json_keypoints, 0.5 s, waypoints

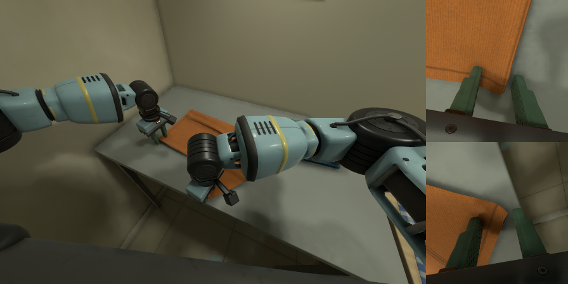R 382 41 813, 3 -1 -100, -89 46 -3, 38. L 595 270 814, 5 3 -100, -89 46 -3, 36. Base. Head 6 49. Camera 208 8 1258, 66 7 -75, 10 -99 0
{"right": {"points": [378.6, 42.4, 933.4, 408.0, 28.1, 814.3, 356.6, 54.9, 812.5]}, "left": {"points": [588.9, 265.9, 934.2, 570.5, 282.7, 813.5, 620.2, 256.9, 815.4]}, "base": [0.0, 0.0, 0.000], "head": [0.100, 0.851]}

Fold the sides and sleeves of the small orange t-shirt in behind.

{"right": {"points": [377.9, 42.4, 931.8, 404.9, 29.4, 812.8, 359.6, 53.0, 810.9]}, "left": {"points": [587.8, 265.8, 932.1, 572.7, 281.5, 811.4, 618.0, 258.1, 813.5]}}
